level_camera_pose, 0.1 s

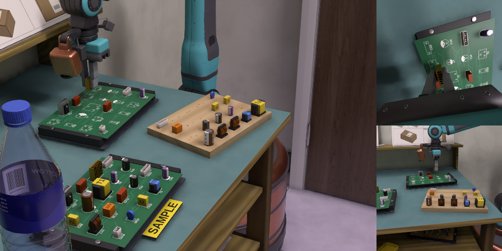R -270 665 1520, 1 100 0, 91 -1 -42, 15. Camera 1582, -1 46 89, 100 2 0
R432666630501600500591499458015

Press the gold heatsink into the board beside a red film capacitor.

R429668632500600500592500461000
